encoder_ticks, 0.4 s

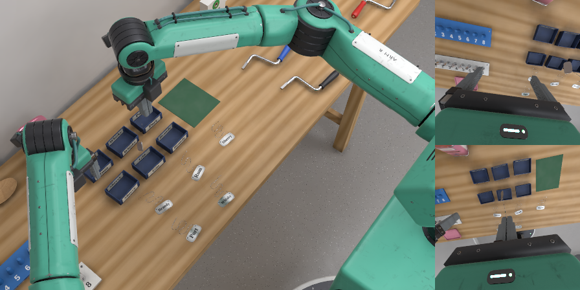R joints 98 4 -82 62 93 -101 59, 672 48 1069, -1 -1 -100, 0 -100 1, 0. L joints 90 40 -81 82 -91 99 -139, 680 269 1002, 0 0 -100, 0 -100 0, 110. Torso joints 592. Camera 116 483 2043, 33 -40 -85, -78 -63 0
3161,2088,1113,2756,3107,895,2724,0,3073,2507,1128,2980,1008,3175,471,110,592

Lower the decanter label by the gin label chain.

3162,2069,1112,2722,3100,899,2707,3,3073,2507,1128,2980,1008,3175,472,110,592
